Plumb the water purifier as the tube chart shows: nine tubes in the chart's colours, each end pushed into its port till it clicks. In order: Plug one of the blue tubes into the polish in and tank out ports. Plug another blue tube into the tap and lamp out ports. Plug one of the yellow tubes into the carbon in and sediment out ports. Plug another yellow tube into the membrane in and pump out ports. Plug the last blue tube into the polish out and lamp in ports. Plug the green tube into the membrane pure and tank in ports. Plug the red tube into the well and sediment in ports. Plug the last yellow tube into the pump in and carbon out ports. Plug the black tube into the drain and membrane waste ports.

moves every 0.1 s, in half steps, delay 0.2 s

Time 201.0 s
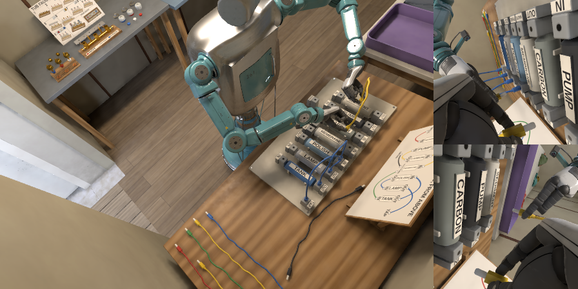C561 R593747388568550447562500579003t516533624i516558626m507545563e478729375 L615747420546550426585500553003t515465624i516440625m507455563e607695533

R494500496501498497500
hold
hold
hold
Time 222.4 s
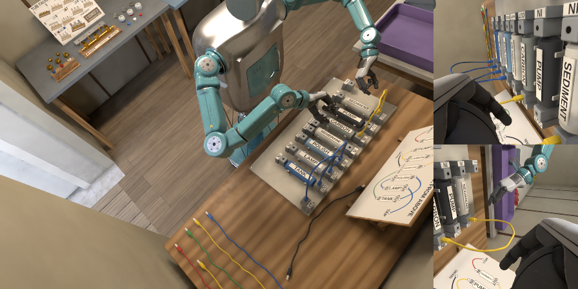C561 R566708378557567452565499576018t515524624i516570625m506544574e464700355 L630746433545563436581502559018t515476624i515430625m506457574e612694542

R424484437501504504500 L482402483494476519500
R426484436501506504500 L476404478492476522500e503462503
R432486442501506504500 L468414473492476522500e507472489
R444490451503504503500 L461424465494474519500
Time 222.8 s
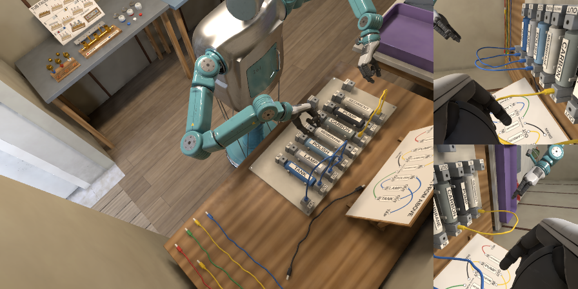C561 R550704364553569451568499573018t515524624i516570625m506544574e444694355 L627725432547565441571513570018t515476624i515430625m506457574e611685546

R461492465 L449444454494474521500
R475496477501502502500 L439462444492474522500
R488498489 L432474436492474520500
L427478434492474520500
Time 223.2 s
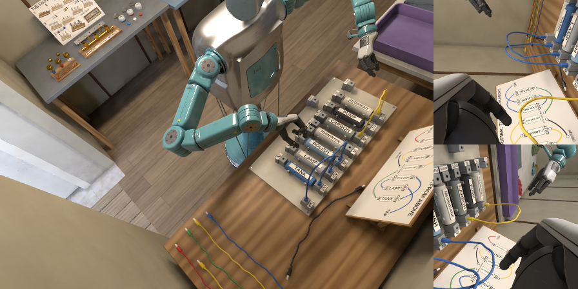C561 R538702354551571451570499571018t515524624i516570625m506544574e431689358 L620711426548569446556524579018t515476624i515430625m506457574e614681541

L425478432492474520500
L422480431492474520500
L422482431492474520500e499520370
L425482434492474520500e486512370
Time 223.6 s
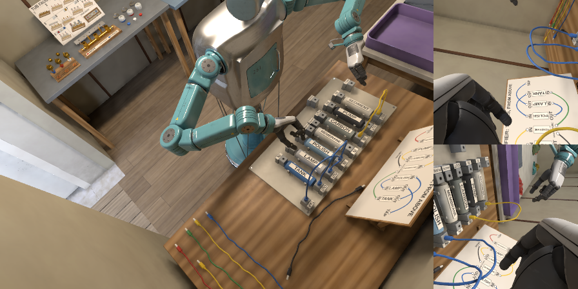C561 R536702352550571450570500571018t515524624i516570625m506544574e429689358 L603704411547574452533536587018t515476624i515430625m506457574e618687521

L434484440493478517500e477508381
L441486450494482515500
L458490463497486509500
R500500500 L473494477497492505500
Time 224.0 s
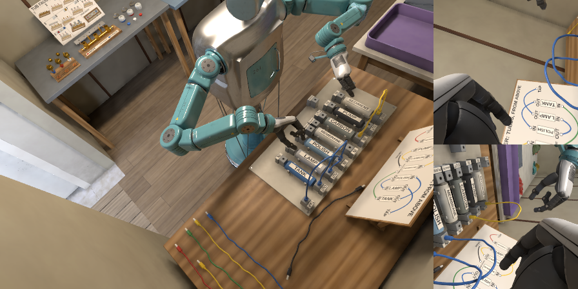C561 R536702352550571450570500571018t515524624i516570625m506544574e429689358 L587701397544578456511544589018t515476624i515430625m506457574e616690494

L488498489499496503500
hold
hold
B500499499
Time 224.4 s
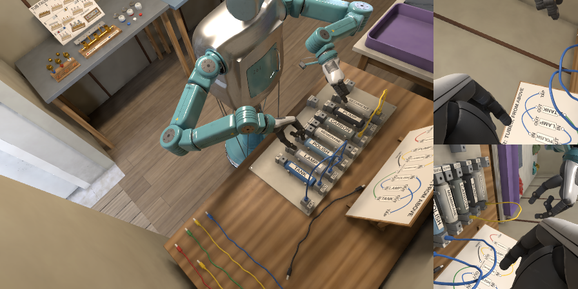C561 R536702352550571450570500571018t515524624i516570625m506544574e429689358 L580699392543579457502546589018t515476624i515430625m506457574e612691482

B501496494
B503492486
B505486475
B507480464
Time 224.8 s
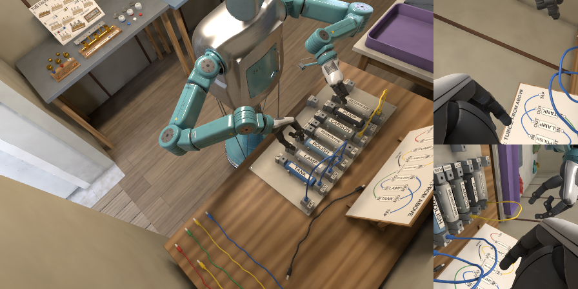C561 R534702351549571450571500570018t515524624i516570625m506544574e428689358 L579699390543579457503546588018t515476624i515430625m506457574e612691481

B509474455
B511470447
L497500499 B512466440
B512462434
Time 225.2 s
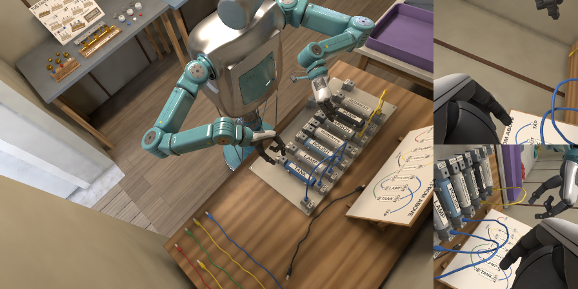C561 R513702338543571444579500561018t515524624i516570625m506544574e412689358 L563699371537579452514546588018t515476624i515430625m506457574e607691460

B512459429
B513458426
B514457424
B514456423
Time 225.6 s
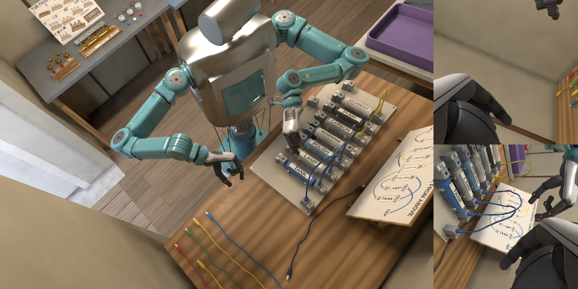C561 R474702320530571436590500543018t515524624i516570625m506544574e380689361 L529699342526579445532546583018t515476624i515430625m506457574e592691422

B513457424
B513458427
B512460431
B512464435
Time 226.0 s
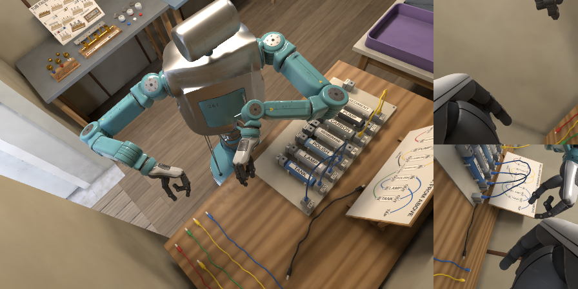C561 R426702311514571431598500520018t515524624i516570625m506544574e345689373 L485699319513580441551546573018t515476624i515430625m506457574e566691382

B511468442
B510472450
B508476458
B506481467
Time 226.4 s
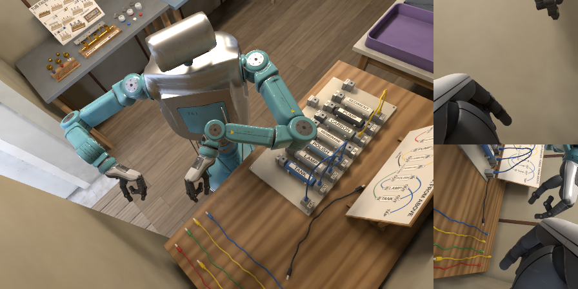C561 R387702313501571430600500501018t515524624i516570625m506544574e318689390 L446699309501580439564546562018t515476624i515430625m506457574e536691354

B504487477
B503493488
hold
hold
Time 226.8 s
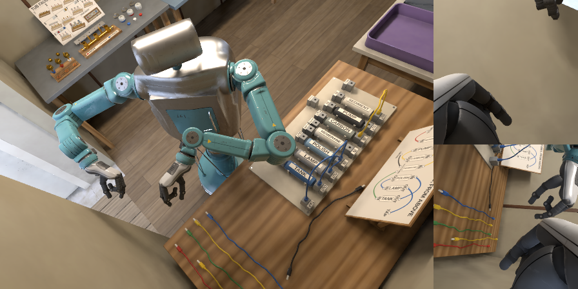C561 R368702316494571430600500492018t515524624i516570625m506544574e305689401 L427699307496579439569546555018t515476624i515430625m506457574e518691342

hold
hold
hold
hold
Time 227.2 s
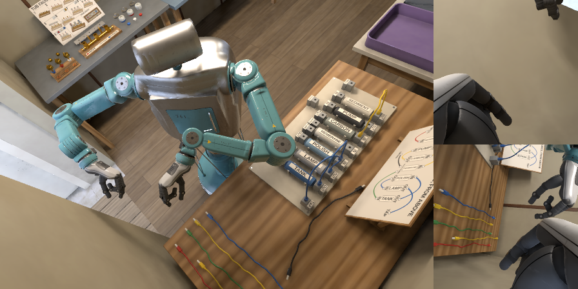C561 R368702316494571430600500492018t515524624i516570625m506544574e305689402 L427699307495579439569546555018t515476624i515430625m506457574e517691341

hold
hold
L500510500502500499500
L500522500506500500500
L501538497513500500500
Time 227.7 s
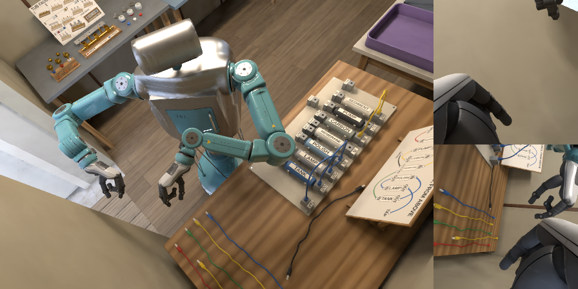C561 R368702316494571430600500492018t515524624i516570625m506544574e305689402 L427699307495579439569546555018t515476624i515430625m506457574e517691341

L501554497516500499500
L501572497520500497500
L499584496523500499500
L501588496525500498500e506530511
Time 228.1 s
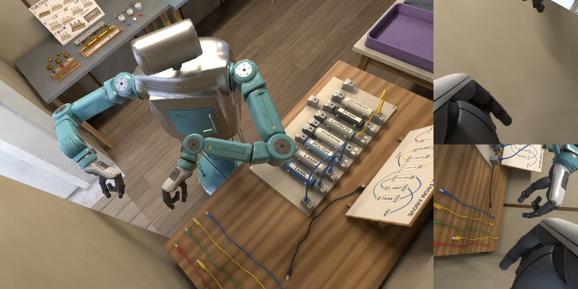C561 R368702316494571430600500492018t515524624i516570625m506544574e304689402 L427709307496585448570540560018t515476624i515430625m506457574e517694342

L501588497525500498500e505526509
L501588497525500498500
L499590496525500498500
L499588496525500498500
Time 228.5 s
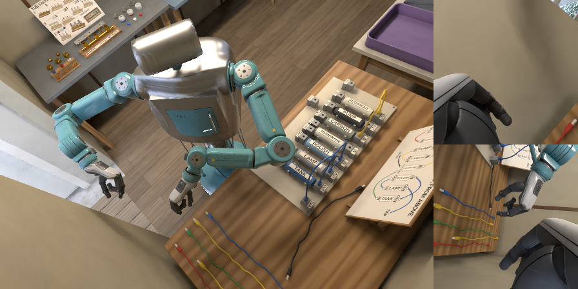C561 R368702316494571430600500492018t515524624i516570625m506544574e304689402 L427729307497593464570527566018t515476624i515430625m506457574e518701344

L501588497525500498500
L501588497525500500500
L501586496525500500500e490520508
L499576496523500499500
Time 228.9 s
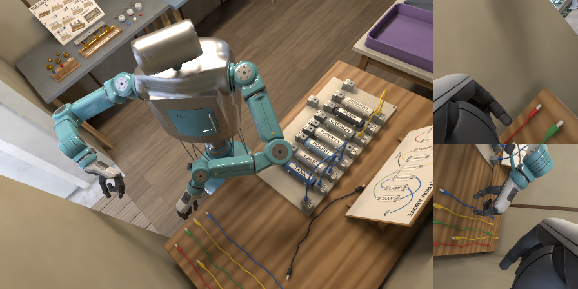C561 R368702316494571430600500492018t515524624i516570625m506544574e304689402 L427748307499598482570513570018t515476624i515430625m506457574e517708346

L499562498516500499500
L500546500512500498500
L499528498508500499500
L499514498
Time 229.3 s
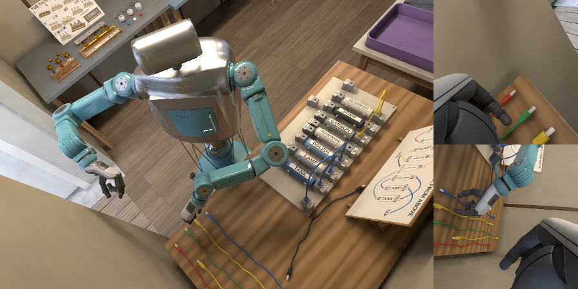C561 R368702316494571430600500492018t515524624i516570625m506544574e304689402 L427764307500600497570502571018t515476624i515430625m506457574e514713348

L502504499
hold
hold
L497506499
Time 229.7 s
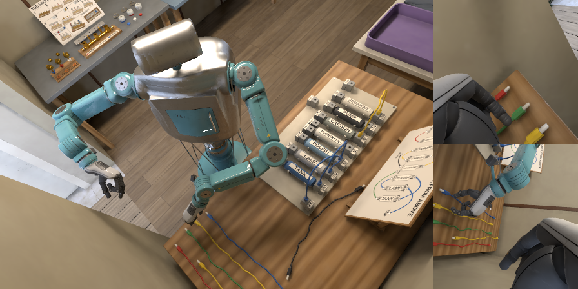C561 R368702316494571430600500492018t515524624i516570625m506544574e304689402 L427766307500600500570500571018t515476624i515430625m506457574e513714348

L494516496
L491532491
L487542487
L488548489
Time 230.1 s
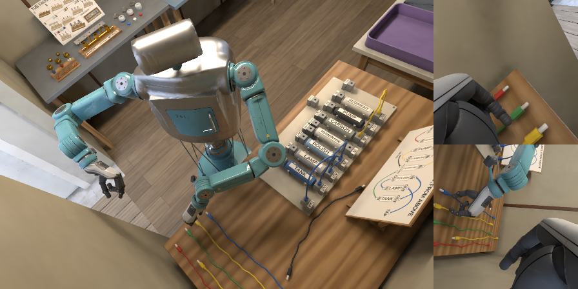C561 R368702316494571430600500492018t515524624i516570625m506544574e304689402 L427769306500600500570500571018t515476624i515430625m506457574e513714348

L491548491
L494542494
L497536499
L498526501
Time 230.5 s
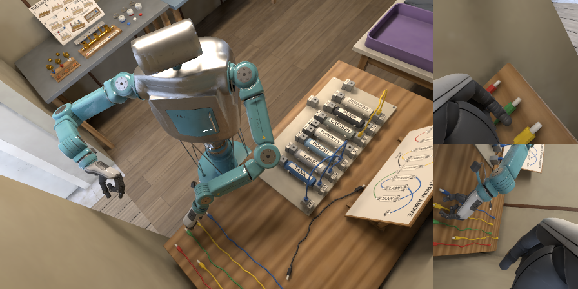C561 R368702316494571430600500492018t515524624i516570625m506544574e304689402 L424779304500600500570500571018t515476624i515430625m506457574e508718350

L500516500
L502508499
L500502500
hold
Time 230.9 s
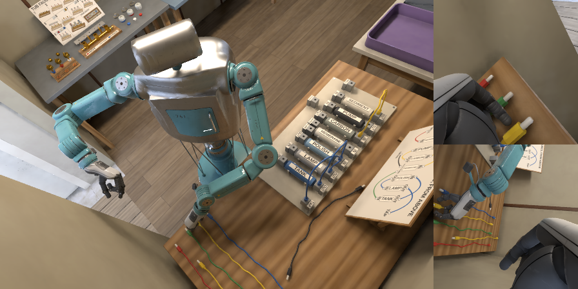C561 R368702316494571430600500492018t515524624i516570625m506544574e304689402 L424784304500600500570500571018t515476624i515430625m506457574e506721351

hold
L500502500t500495500i500504500
hold
Lt500495500i500505500
Lt500495500i500505500
Li500505500
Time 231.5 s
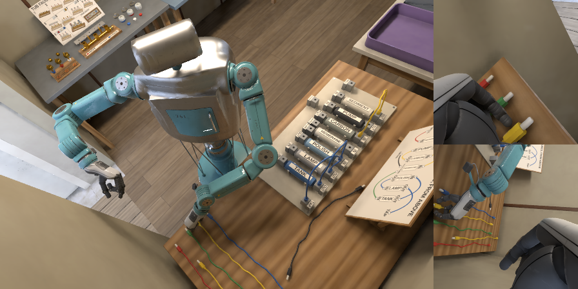C561 R368702316494571430600500492018t515524624i516570625m506544574e304689402 L424783304500600500570500571013t515472624i515432625m506457574e506721351

Lt500496500i500506500
Lt500496500i501506500
Lt500496500i501507500
Lt500495500i501507500
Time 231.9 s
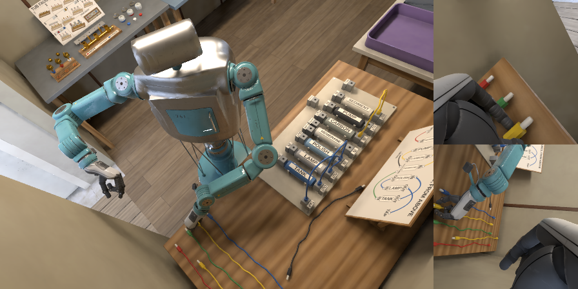C561 R368702316494571430600500492018t515524624i516570625m506544574e304689402 L424783303500600500570500571006t515468624i515437626m506456574e506721351

Lt500495498i501508497m500500499
Lt501488496i502514495m500500497
Lt501483493i503518492
Lt502483494m500500497
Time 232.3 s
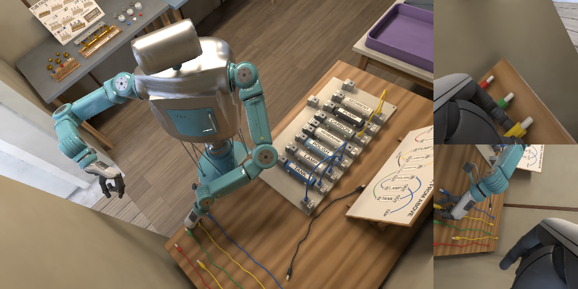C561 R368702316494571430600500492018t515524624i516570625m506544574e304689402 L424783303500600500570500571003t515466625i515440626m506456574e506721351

Lt502482494i503518494m500500497
Lm500500497
Lm500500497
L500504500
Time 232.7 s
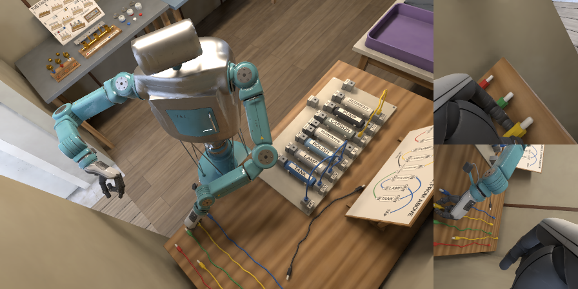C561 R368702316494571430600500492018t515524624i516570625m506544574e304689402 L424783304500600500570500571002t515466624i516441626m507456570e506721351

Li503517493m500500497
hold
Lm500500497
L500500500
L501492502m500499497
L501478502e510486492
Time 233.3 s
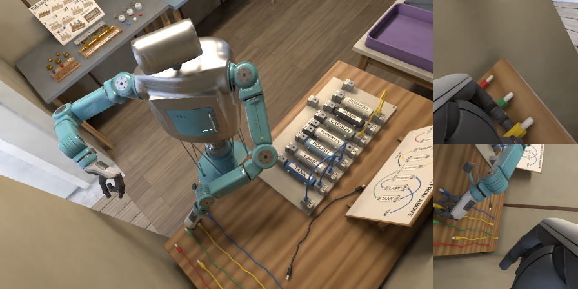C561 R368702316494571430600500492018t515524624i516570625m506544574e304689402 L424783303500600500570500571003t515466624i516441626m507456565e506721351

L503460501498500501500e515478489
L507446502496504499500
L509434503492512501500
L513428506487518500500
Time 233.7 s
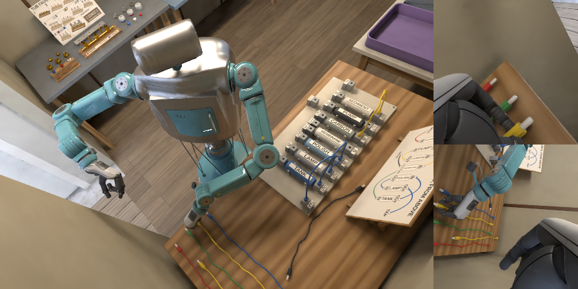C561 R368702316494571430600500492018t515524624i516570625m506544574e304689402 L424779304500600499570500571003t515466624i516441626m507455563e508719350

L513426508480524498500
L516426509478526497500
L520428510478528497500
L523430511477530499500
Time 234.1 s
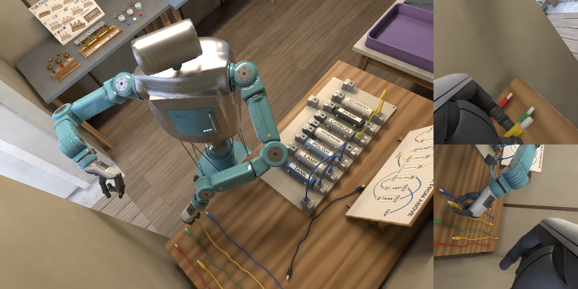C561 R368702316494571430600500492018t515524624i516570625m506544574e304689402 L427764305500599489579507561003t515466624i516441626m507455563e515712348

L525430513477530499500
L530432513476528497500e550454504
L532432513476528497500
R502500499 L530432513478530499500
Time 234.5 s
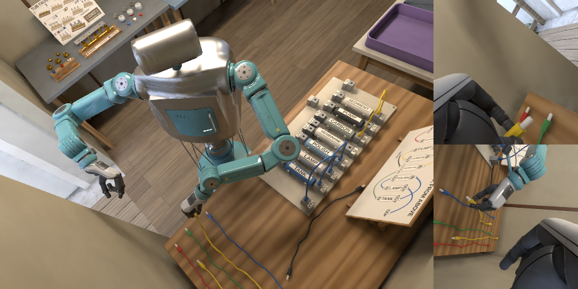C561 R368702316494571430600500492018t515524624i516570625m506544574e304689402 L431748307496596472590515541003t515466624i516441626m507455563e525705348

R506502498 L530432513478530499500
R514510497 L532432513476528497500
R525518494501500497500 L532432513476528497500
R539526489501502496500 L532432513477530499500
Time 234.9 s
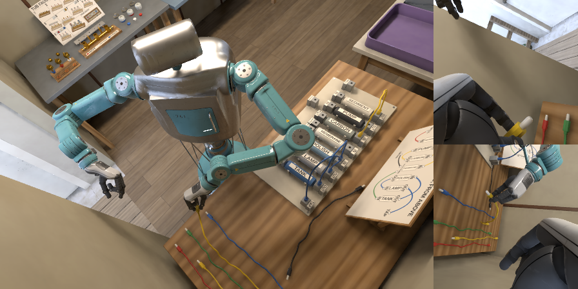C561 R369702316494571430600500492018t515524624i516570625m506544574e305689401 L438733309490589456597519517003t515466624i516441626m507455563e536695351

R548532486501502496500 L532432513477530499500
R556534485503502495500 L531432511476528497500
R558536485503502495500 L531434511476528497500
R556538485503502495500 L532434513476530497500
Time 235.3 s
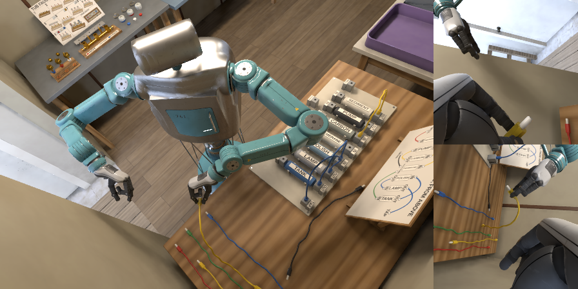C561 R375706314495572430600498491018t515524624i516570625m506544574e307693396 L444720311481581445598519496003t515466624i516441626m507455563e546686356

R556538485503502495500 L534434512476530497500
R558536485501502496500 L537438511476530497500
R558536483501502496500 L542444513477530499500
R558538485503502495500 L547452516477528499500
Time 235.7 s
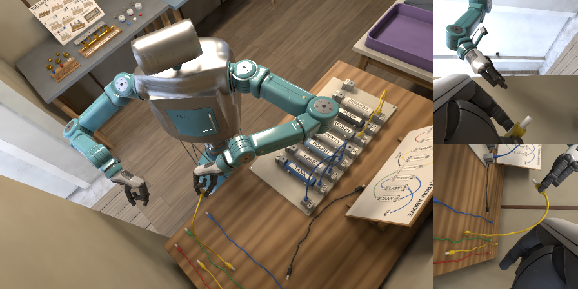C561 R387714311497573432599494489018t515524624i516570625m506544574e313700387 L450705313470571436595515471003t515466624i516441626m507455563e554679364

R556538485503502495500 L552462518476528497500
R552542487501502496500 L550474517480524498500
R546546487501502496500 L540488512485518499500
R539552489503502495500 L526502508491512499500
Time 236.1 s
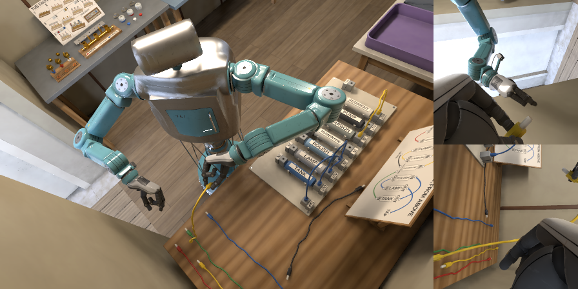C561 R401723307499575433599491487018t515524624i516570625m506544574e322708380 L461692317455558432585505448003t515466624i516441626m507455563e560679372

R531558492502502493500 L514514504496506499500
R525562494 L504522501e506498511
R523564494501500496500 L499526498
R522566495503502495500 L497530497
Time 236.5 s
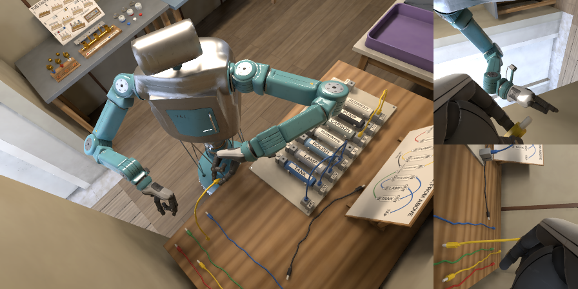C561 R410735305500576435598487486018t515524624i516570625m506544574e329716378 L467691319448553433580501440003t515466624i516441626m507455563e563680378

R522568495503502495500 L493536492
R521566493501502496500 L489538487
R521566493501502496500 L487544481
R522562495503502495500 L485546480
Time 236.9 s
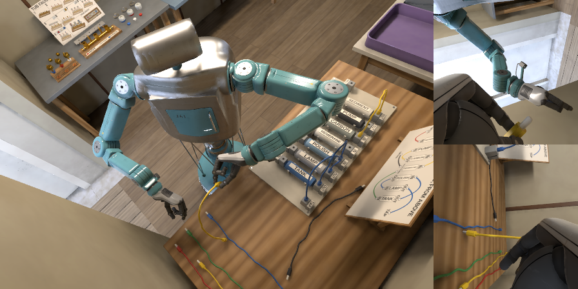C561 R415749304502576436597484484018t515524624i516570625m506544574e333723380 L466697318448553433580501439003t515466624i516441626m507455563e563681378

R520554496503502495500 L485542480
R516542497501500496500 L488534483
R509530497 L492522490
R504516499 L494512496
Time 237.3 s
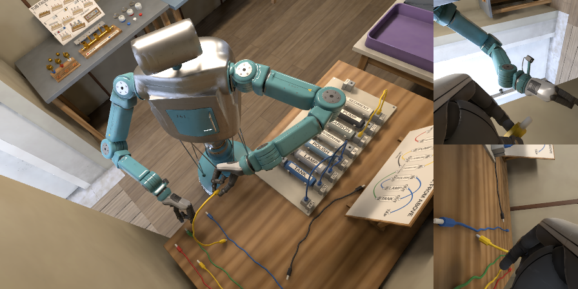C561 R419761302504577437597481483018t515524624i516570625m506544574e339729381 L463706315448553433580501440003t515466624i516441626m507455563e561685374

R500506500 Lt503482494i503516494
L500502500
R500500500
hold
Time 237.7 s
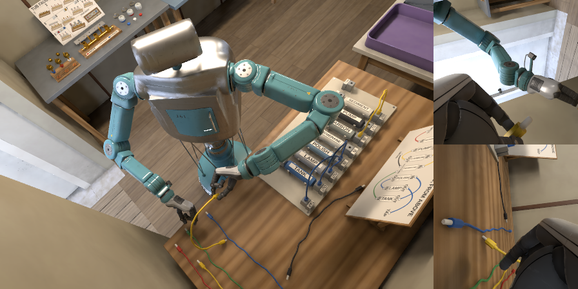C561 R421766302505577437596480483018t515524624i516570625m506544574e341730382 L462710313448553433580501440003t515466624i516441626m507455563e560686373

hold
hold
R502500499
hold
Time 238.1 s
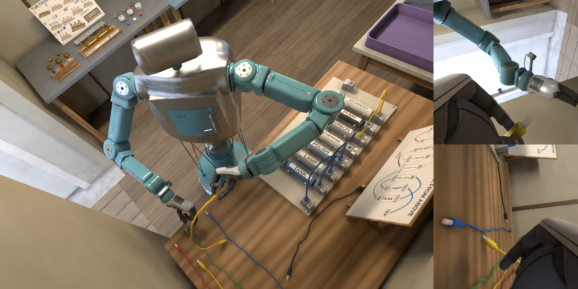C561 R421766302505577437596480483018t515524624i516570625m506544574e341730382 L462710313448553433580501440003t516466624i516441626m507455563e560686373

hold
hold
hold
hold
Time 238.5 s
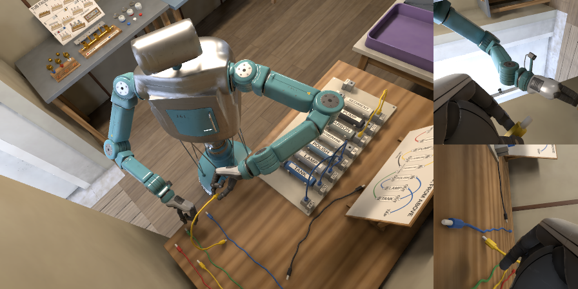C561 R421766302505577437596480483018t515524624i516570625m506544574e341730382 L462710313449553433580501440003t516466624i516441626m507455563e560686373

hold
R511498496503504497500
R524498490504510494500
R543500484507516489500
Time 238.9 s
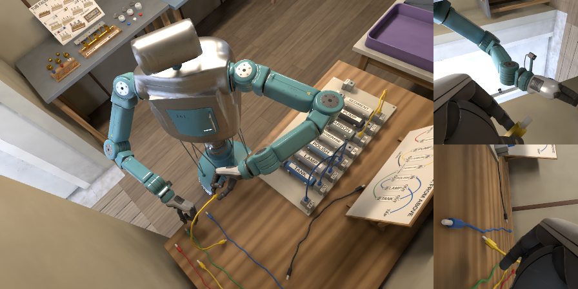C561 R421766302505577437596480483018t515524624i516570625m506544574e341730382 L462710313449553433580501440003t516466624i516441626m507455563e560686373

R558500479508520487500
R564500477510520486500
R566498476510522486500
R566500476510522486500
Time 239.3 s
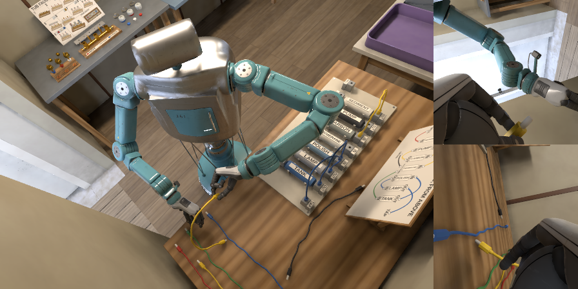C561 R428766299504580440593475474018t515524624i516570625m506544574e351735380 L462710313449553433580500440003t516466624i516441626m507455563e560686373

R563502475510522486500
R554510472508520487500
R543522471507518489500
R532534470504512492500
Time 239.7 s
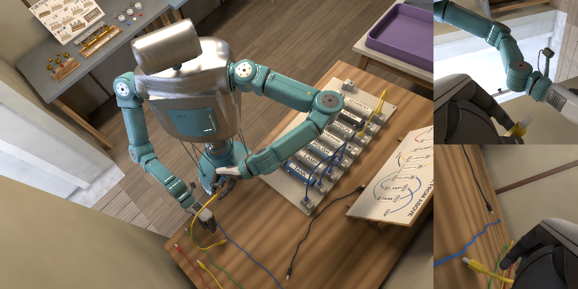C561 R443766293504584446583468455018t515524624i516570625m506544574e369739379 L462710313449553432580500440003t516466624i516441626m507455563e560686373

R523542469e528480476
R513540470e510474467
R504536475500500500500e508476472
R501526485e506484481
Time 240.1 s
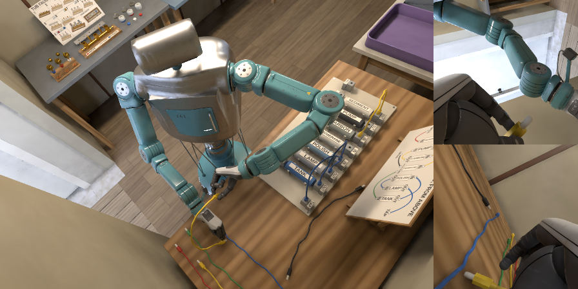C561 R451773287504586449577465447018t515524624i516570625m506544574e381737376 L462710313449553432580500440003t516466624i516441626m507455563e560686373

R501516489e504488488 Lt503481493
Re502494493
hold
hold
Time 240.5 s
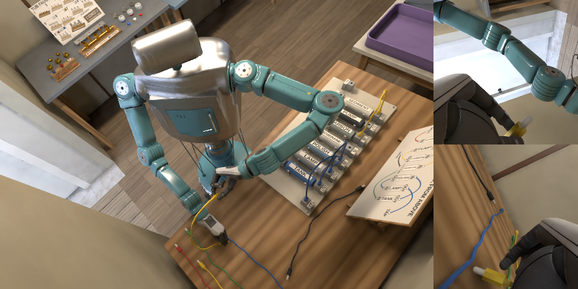C561 R452779283504586449577465447018t515524624i516570625m506544574e382733371 L462710313449553433580501440003t516466624i516441626m507455563e560687373

hold
hold
hold
hold
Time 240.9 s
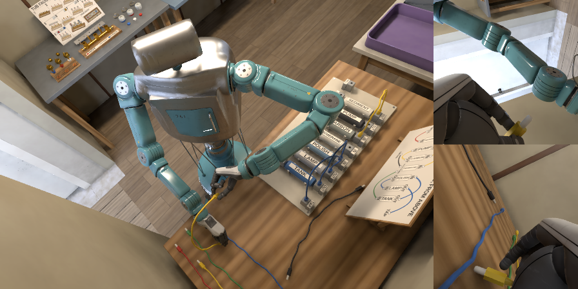C561 R452779283504586449577465447018t515524624i516570625m506544574e382733371 L462710313448553433580501440003t517465624i516440626m507455563e560687373

hold
hold
hold
hold
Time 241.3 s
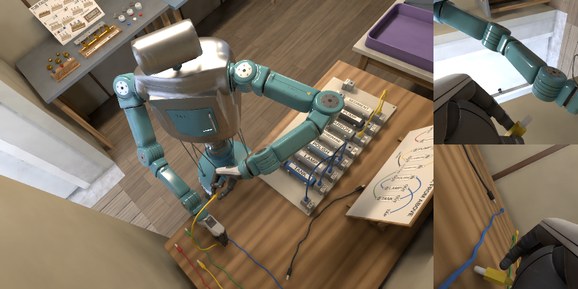C561 R452779283504586449577465447018t515524624i516570625m506544574e382733371 L462710313449553433580501440003t517465624i516440626m507455563e560687373

R502502499499500503500t500503500i499497500
R504504499500498506500t500504500i499495500e503490491
R504504499t500504500i500495500e501488489
Rt500504500i500494500
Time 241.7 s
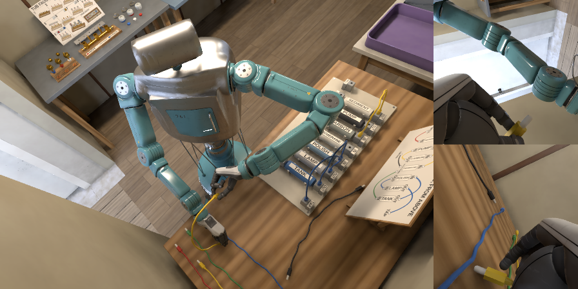C561 R452779283504586449577465447018t515524624i516570625m506544574e383733371 L462710313449553433580501440003t517465624i516440626m507455563e560687373

Rt500504500i501495500
Rt500504500i501494500
Rt500503500i501494500
Rt500504500i500494500
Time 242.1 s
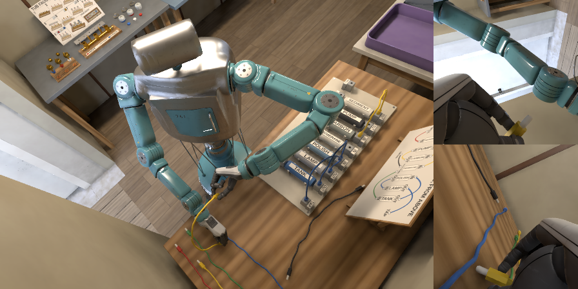C561 R452780283502586449578467447009t515530624i515563626m506544574e383731370 L462710313449553433580501440003t517465624i516440626m507455563e560687373

Rt500502499i500496498
Rt500509497i501491496m500500498
Rt501515495i502486494m500500497
R500498500t502517494i503485494m500500497
